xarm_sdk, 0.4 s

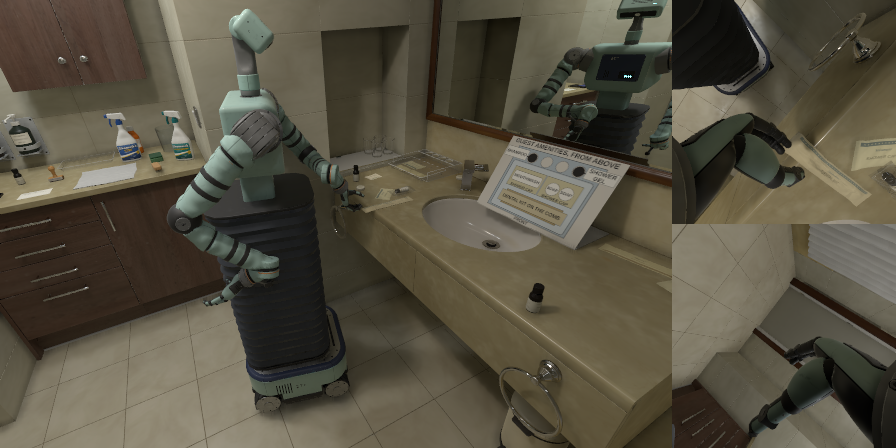R -215 -229 293, -71 62 -34, -60 -78 -18, 81, tips 13 -10 103, 18 89 104, 3 90 105. L 363 82 396, 92 20 -34, 33 8 94, 30, tips 13 -18 105, 18 -60 105, 3 -61 105. Base. Camera 47 -1162 1028, 14 85 -50, 98 -20 -6
right.set_servo_cartesian([-215.0, -228.9, 292.7, -152.1, 67.1, -11.3])
right.set_gripper_position(850)
right.move_thumb(12.7, -10.5, 103.3)
right.move_index(17.8, 89.0, 104.3)
right.move_middle(3.4, 89.7, 105.3)
left.set_servo_cartesian([362.8, 82.3, 395.9, 109.9, 0.2, 102.3])
left.set_gripper_position(313)
left.move_thumb(13.0, -18.3, 104.6)
left.move_index(17.5, -60.3, 105.4)
left.move_middle(3.1, -60.8, 105.0)
base.move(0.0, 0.0, 0.0)

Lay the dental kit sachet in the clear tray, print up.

right.set_servo_cartesian([-209.7, -231.2, 293.5, -151.9, 67.5, -11.2])
right.move_thumb(12.6, -10.3, 103.3)
right.move_middle(3.4, 89.6, 105.3)
left.set_servo_cartesian([368.6, 79.9, 393.5, 110.2, 0.0, 102.3])
left.set_gripper_position(317)
left.move_thumb(12.7, -17.8, 104.6)
left.move_index(17.6, -61.0, 104.6)
left.move_middle(3.6, -61.5, 105.1)
base.move(-2.3, 1.2, 0.0)
